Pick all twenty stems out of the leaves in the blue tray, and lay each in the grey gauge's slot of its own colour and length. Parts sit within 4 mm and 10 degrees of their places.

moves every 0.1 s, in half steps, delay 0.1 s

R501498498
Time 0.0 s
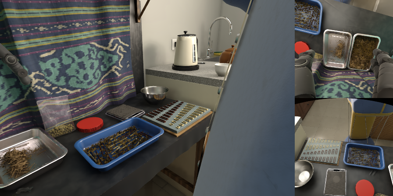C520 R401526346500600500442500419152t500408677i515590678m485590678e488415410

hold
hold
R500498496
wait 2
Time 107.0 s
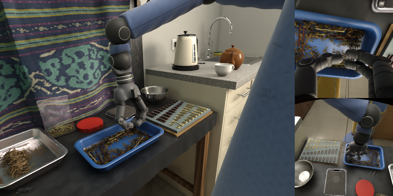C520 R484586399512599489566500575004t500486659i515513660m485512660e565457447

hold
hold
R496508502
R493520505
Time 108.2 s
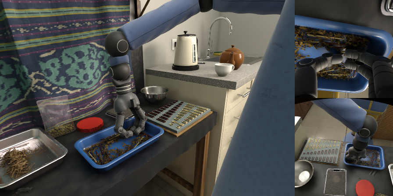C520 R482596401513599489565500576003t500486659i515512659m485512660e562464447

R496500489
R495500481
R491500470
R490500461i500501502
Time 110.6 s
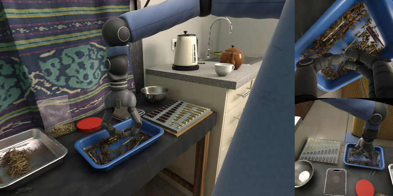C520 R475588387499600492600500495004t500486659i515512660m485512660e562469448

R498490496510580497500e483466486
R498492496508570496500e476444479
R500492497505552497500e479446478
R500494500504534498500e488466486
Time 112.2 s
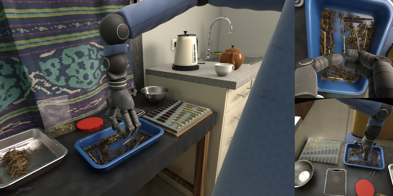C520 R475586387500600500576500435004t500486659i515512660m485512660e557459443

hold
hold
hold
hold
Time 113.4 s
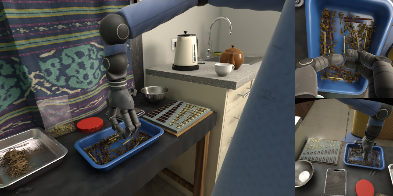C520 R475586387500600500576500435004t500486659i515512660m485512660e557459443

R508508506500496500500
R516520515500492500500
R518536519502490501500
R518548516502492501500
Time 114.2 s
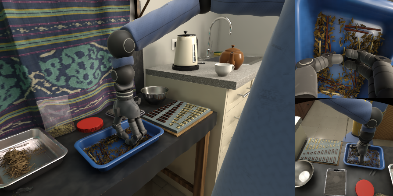C520 R479597391499600500580501440004t500486659i515512660m485512660e560466447

hold
Rt500504500i500496501m500496500
Rt500505500m500495500
Rt500505500i500495500m500495500
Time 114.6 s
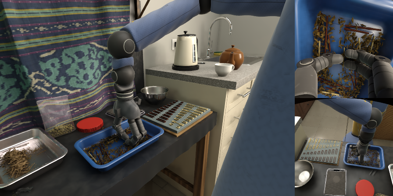C520 R479597391499600500580501440000t500488659i515510660m485510660e560466447

Rt500499500i500501500m500495500
Rt500501499i500499499m500499499
Rt500503497i500497498m500497498
Rt500505497i500496498m500497498
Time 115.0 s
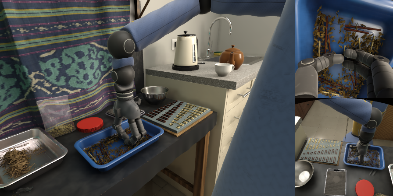C520 R479597391499600500580501440000t500489659i515509660m485508660e560466447

hold
hold
R500484497
R501464498500498500500t500504498i500497499m500497499e507474498
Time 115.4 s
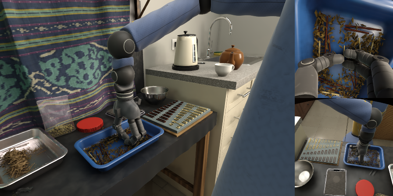C520 R479597391499600500580501440000t500489659i515508660m485508660e560466447

R513440506501488498500t500502499i500498499m500499499e520450498
R532430515504474498500
R564442532505450497500i500498499
R593460547508428496500
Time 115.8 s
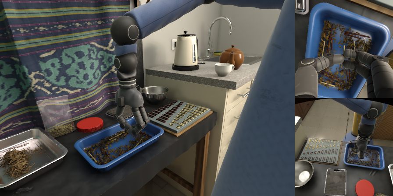C520 R483585394499600502587502451000t500489659i515508660m485508660e564457446

R608476557511416496500e599450519
R611486559511412496500e608458518
R608496557510412497500e618474521
R605504554510416500500e630492523
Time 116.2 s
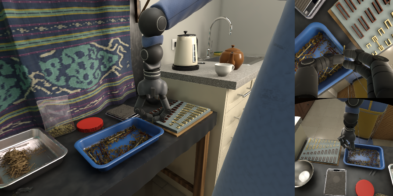C520 R506581406498600509599501511000t500489659i515508660m485508660e584446450

R600510551510422503500e636506521
R591514546509428502500e638520519
R570512534506444502500e614518511
R545508523504462501500e582516506
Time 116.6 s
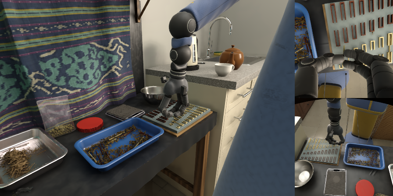C520 R524583416491599512582501557000t500489659i515508660m485508660e612446454

R520502510503482500500
hold
hold
R500498497500500500500
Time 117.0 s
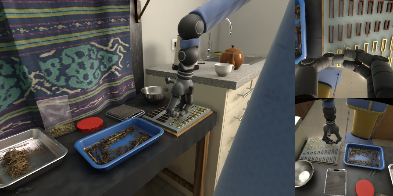C520 R530585419488599512571500570000t500489659i515508660m485508660e623448455

hold
hold
hold
hold
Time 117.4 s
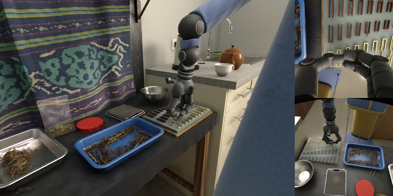C520 R531585419488599512571500570000t500489659i515508660m485508660e623448455

hold
hold
hold
hold
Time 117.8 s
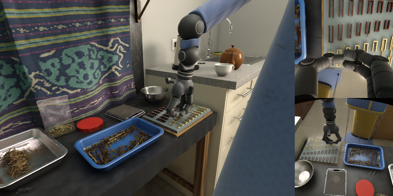C520 R530585419488599512571500570000t500489659i515508660m485508660e623448455

hold
hold
hold
hold
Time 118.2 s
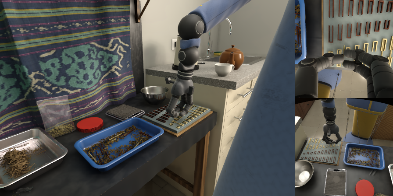C520 R530585419488599512571500570000t500489659i515508660m485508660e623448455

hold
hold
hold
hold
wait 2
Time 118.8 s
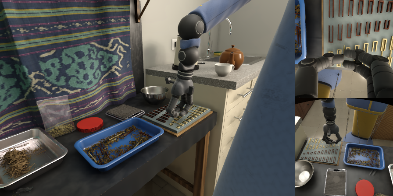C520 R530585419488599512571500570000t500489659i515508660m485508660e623448455

hold
hold
hold
hold
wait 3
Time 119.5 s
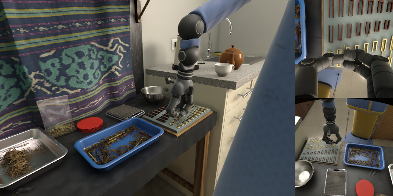C520 R530585419488599512571500570000t500489659i515508660m485508660e623448455

hold
hold
hold
hold
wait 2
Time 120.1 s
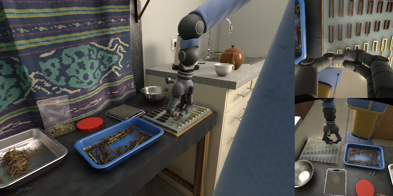C520 R530585419488599512571500570000t500489659i515508660m485508660e623448455

hold
hold
hold
hold
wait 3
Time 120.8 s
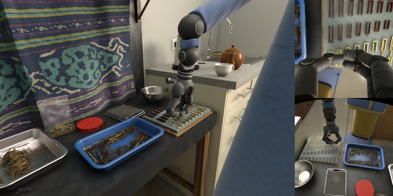C520 R530585419488599512571500570000t500489659i515508660m485508660e623448455

hold
hold
hold
hold
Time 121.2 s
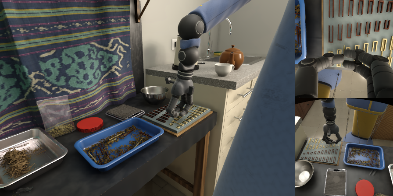C520 R530585419488599512571500570000t500489659i515508660m485508660e623448455

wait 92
R507502501
R516508502
R519516502
R516522500
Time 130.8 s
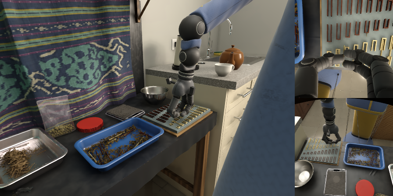C520 R532586420488599512571500570000t500489659i515508660m485508660e625449455

R510518497
R505510494
R503502492
R502498494
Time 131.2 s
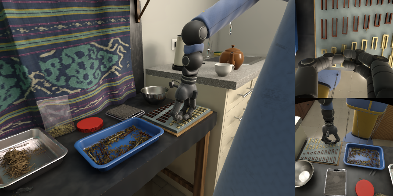C520 R535590420488599512571501570000t500489659i515508660m485508660e626452456

hold
hold
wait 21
Ri500499499
Rt500500499i500501500m500501500
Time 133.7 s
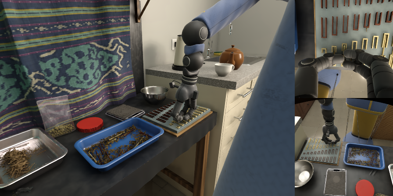C520 R535590420488599512571500570000t500489659i515508660m485508660e626452456

Rt500497500i500503500m500504500
Ri500504500
Rt500497500
hold
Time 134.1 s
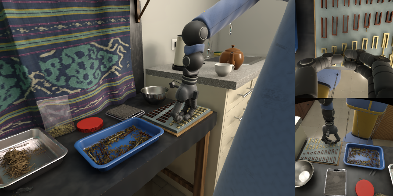C520 R535590420488599512571500570002t500487659i515511660m485512660e626452456

hold
hold
hold
hold
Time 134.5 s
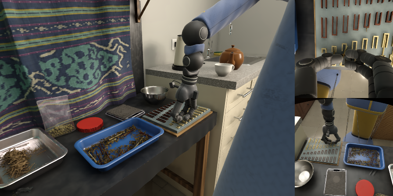C520 R535590420488599512571500570004t500486658i515513660m485512660e626452456

hold
hold
hold
hold
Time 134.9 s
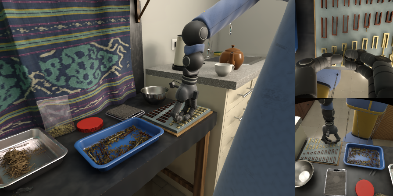C520 R535590420488599512571500570004t500486658i515513660m485512660e626452456

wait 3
Rt500505500i500495500m500495500
hold
R500498497t500505500i500495500m500495500
R500498497500498500500t500501499i500499499m500499499
Rt500501499i500499499m500499499
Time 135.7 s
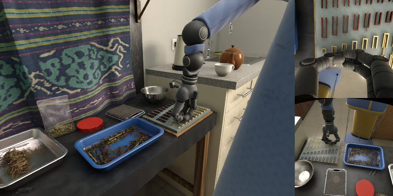C520 R535590420488599512571500570000t500491658i515508660m485507660e626452456

R500498497m500499499
Rt500501500i500499500
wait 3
Rt500499500i500501500m500501500
Rt500496501i500504501m500504501
Rt500495501i500505501m500505501
hold
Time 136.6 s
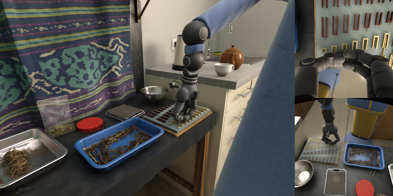C520 R535590419488599512571501571000t500491658i515507660m485507659e627452456

Rm500503500
Rt500499500
hold
hold
R497482495
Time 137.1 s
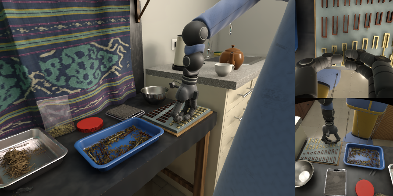C520 R535590419488599512571501571003t500486659i515512661m485513660e627452456

R489468489502498501500e498478493
R461468469502492501500e459472493
R431474446500486500500
R409480431501482498500
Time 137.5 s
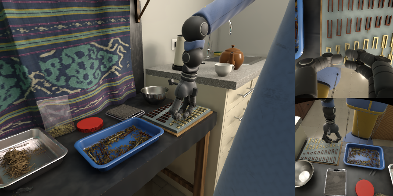C520 R532586417486598512569501573004t500486659i515512661m485513660e623448455

R401482425500482500500e376486486
R398486422500482500500e377486482
R398488420500480500500e378494478
R398496420500480500500e380504475
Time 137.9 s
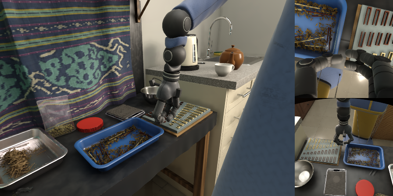C520 R512582402486598510559500581004t500486659i515512661m485513660e596444452

R397500421500480503500e384508470
R398506423500480503500e389514466
R401510422500480503500e392518463
R407512427499482502500e401518461
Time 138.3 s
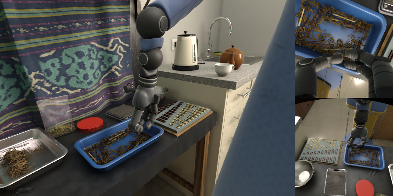C520 R490583386484598509546500589004t500486659i515512661m485513660e569444444

R418510436500484500500e414518463
R437508451500488503500
R459504468500492503500
R481500485
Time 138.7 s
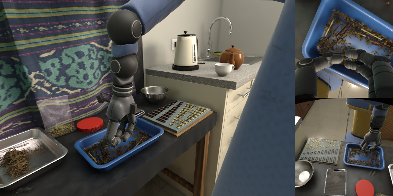C520 R473585372484598507536499593004t500486659i515512661m485513660e550447436

hold
hold
hold
R501510498
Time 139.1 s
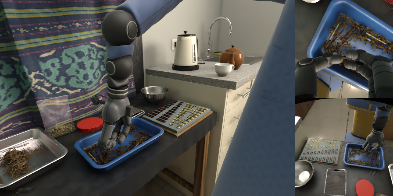C520 R470585370483598506534500594004t500486659i515512661m485513660e547448435

R504522498
R504536498498498499500
R502544497
R501538498
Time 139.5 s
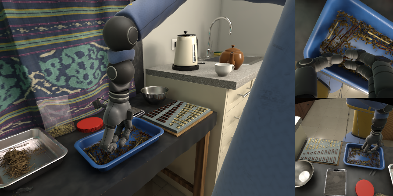C520 R471590371483598506534500594004t500486659i515512661m485513660e547452436

R500522500
R500510497
R500506497
hold
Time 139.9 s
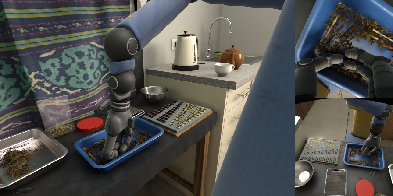C520 R471596371483598505533500594003t500486659i515512661m485512659e546456436

R499502502m500501502
R498502506
R499502512m500502503
R498502522m500504504
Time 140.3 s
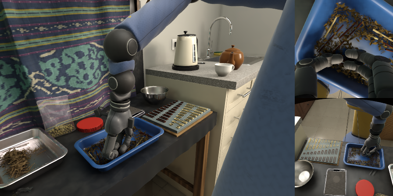C520 R471596371483598505533500594002t500486659i515512661m485510658e546457437

R498500532
R497500536e523498513
R497500536m500505503
R496500535
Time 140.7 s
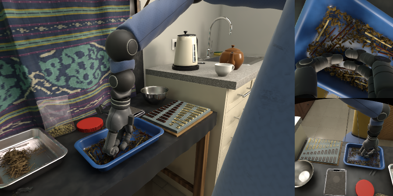C520 R470596377483598505534500594002t500486659i515512661m485510659e549456439

R494500533m500506504
R497500526
R500500516m500506504
R506502505
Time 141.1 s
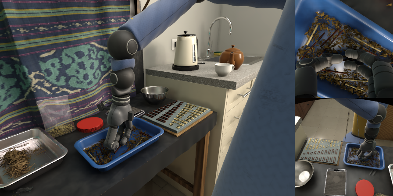C520 R470596384483598505534501594003t500486659i515512661m485511659e553456441

R512502497
R515502494
R511500496m500505503
R505486497
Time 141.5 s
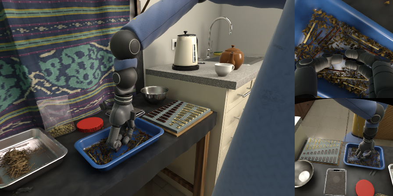C520 R472596385483598505534500594004t500486658i515512661m485514661e555456442

R501472496500506500500
R498466493498526499500m500499499
R497470488497550495500m500496498
R495478483496572492500e466496481
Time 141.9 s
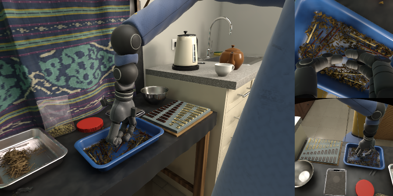C520 R472592384484598506541501591006t500486659i515512661m485517663e556454441

R494486482493584492500m500497498e464506482
R494490482493588492500
R495490483492590494500
R495490483491590495500
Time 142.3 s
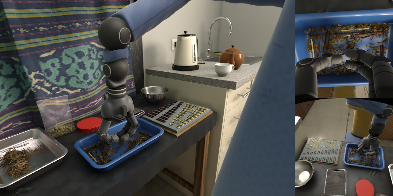C520 R472589381493599508584501554004t500486659i515512661m485513660e549454438

R495492483490588497500
R496492486491582498500e504530511
R498494486493570499500e509526512
R499494489494552501500e510520510
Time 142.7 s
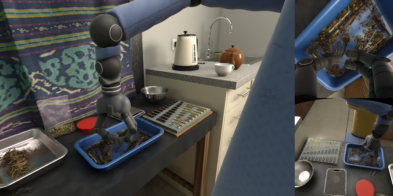C520 R471587378499600503600501501004t500486659i515512661m485513660e548460439

R497496490497534500500
R499496494497516500500
hold
R498498499500500500500
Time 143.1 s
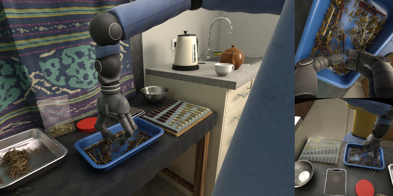C520 R471586376499600500594501467004t500486659i515512661m485513660e549463441

hold
hold
hold
hold
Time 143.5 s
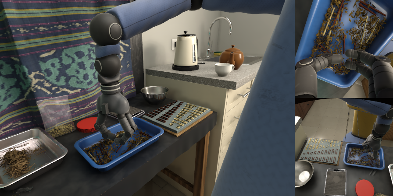C520 R470586377499600499594501466004t500486659i515512661m485513660e549463441

hold
hold
hold
hold
